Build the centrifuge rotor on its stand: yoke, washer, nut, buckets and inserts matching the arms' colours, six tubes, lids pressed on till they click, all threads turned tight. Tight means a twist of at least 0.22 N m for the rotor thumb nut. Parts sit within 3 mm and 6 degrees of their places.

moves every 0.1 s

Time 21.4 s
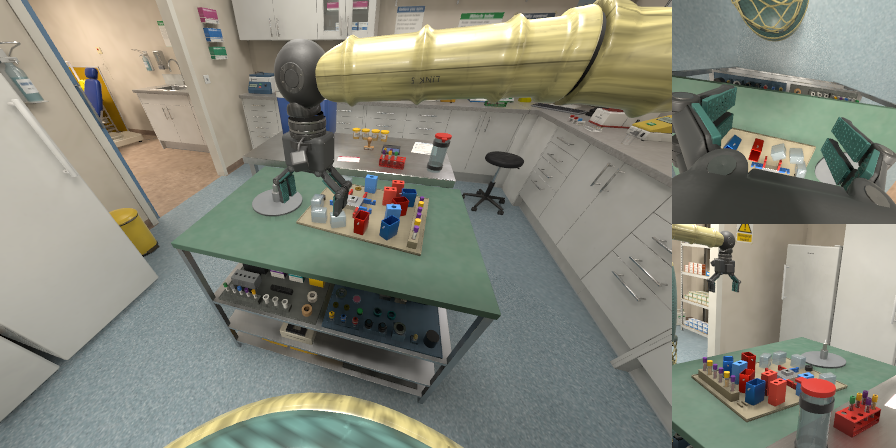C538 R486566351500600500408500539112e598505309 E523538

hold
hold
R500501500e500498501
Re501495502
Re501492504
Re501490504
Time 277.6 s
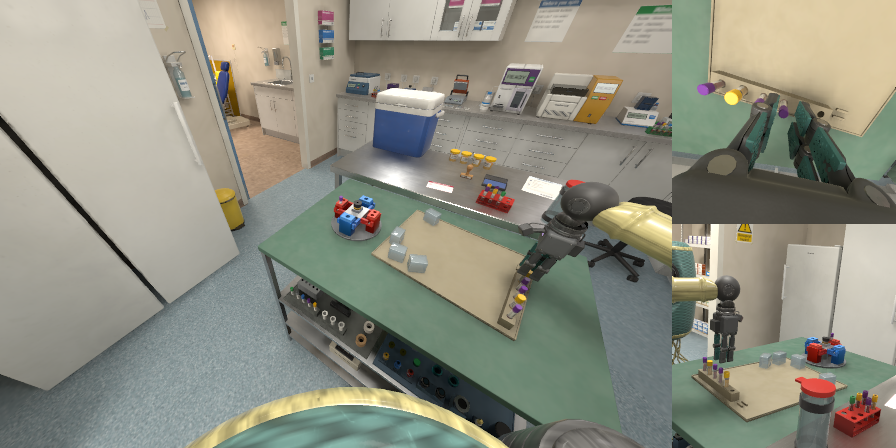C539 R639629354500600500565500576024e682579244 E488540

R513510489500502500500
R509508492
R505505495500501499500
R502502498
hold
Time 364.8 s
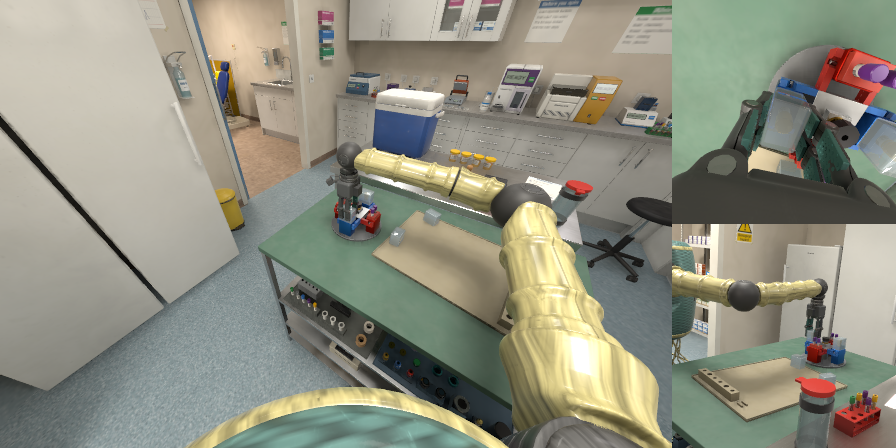C539 R509631428500600500556500583039e609580363 E488540

R500513500
R500515500
R500516500
hold
hold
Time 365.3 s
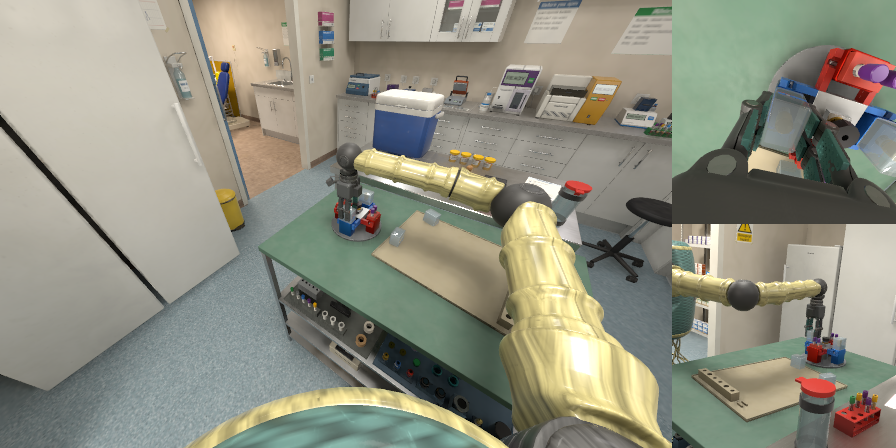C539 R509632428501600501556499583039e609580364 E488540

hold
R500511500
R500505500
R500499500
R500494500
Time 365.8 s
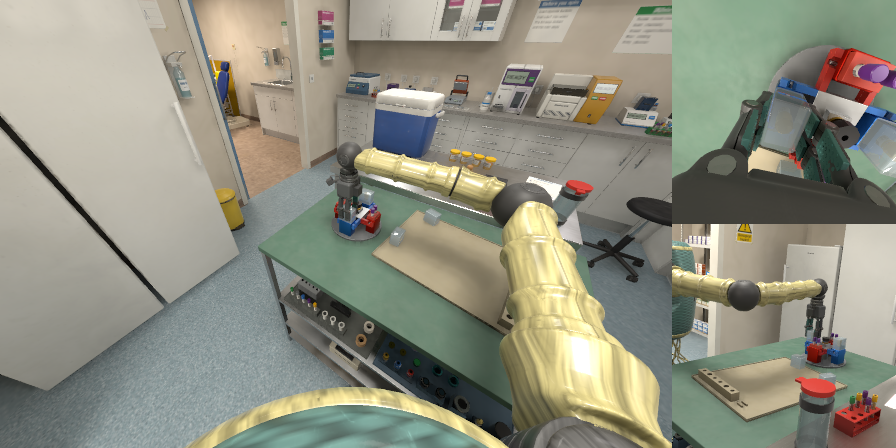C539 R509631428500600500556500583039e609579363 E488540

R500492500
hold
hold
hold
hold
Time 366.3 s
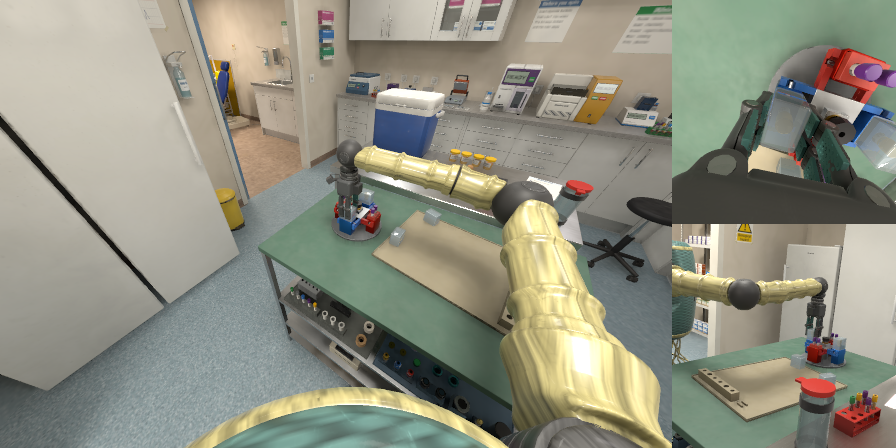C539 R509630428501600500556500583039e609578363 E488540

hold
R499501499500499500500
R500503500500498500500
R500503500500498500500
R500502500
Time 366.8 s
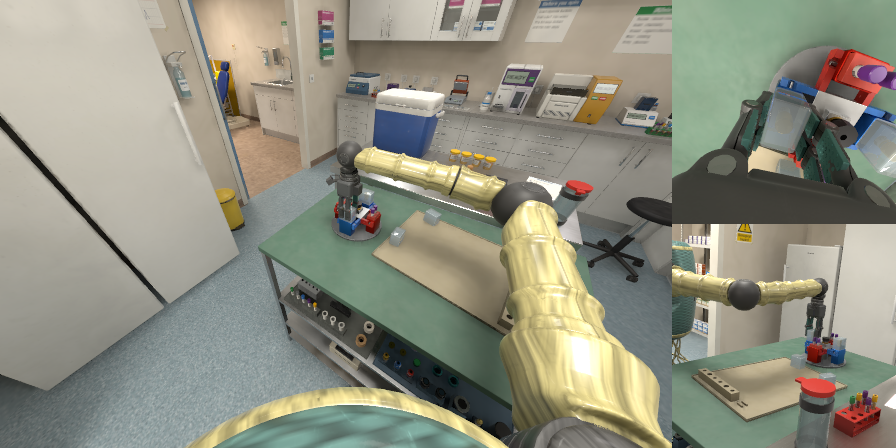C539 R509631428500600499554501584039e609579363 E488540

hold
R500501500500499500510
R500500500500499500503
R500500500500499500510
hold
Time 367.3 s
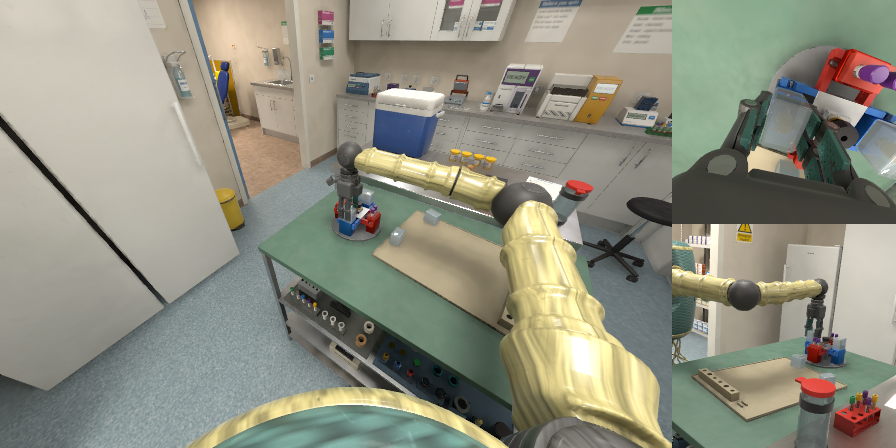C539 R509631428500600499554501584043e609579363 E488540

hold
hold
R499498500
R499492500
R499485500
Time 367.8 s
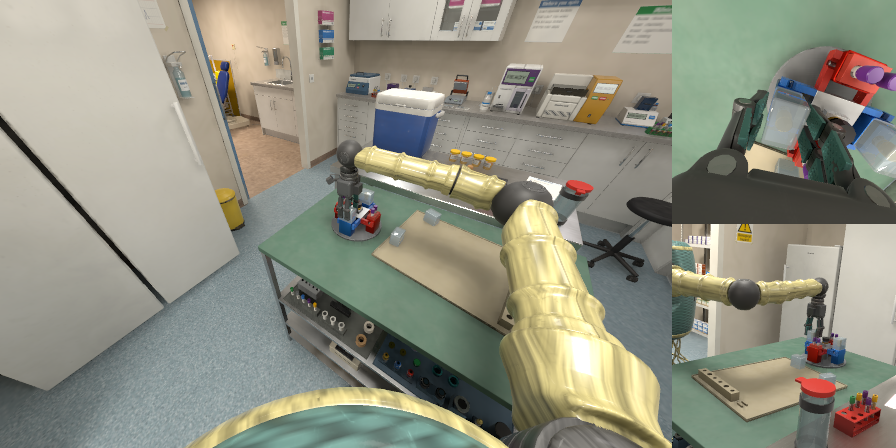C539 R509629428500600499554501584051e609578363 E488540

R500478499e500494500
R500476499e498493501
R501482500e500495500
R503491501
R508497502500501500500
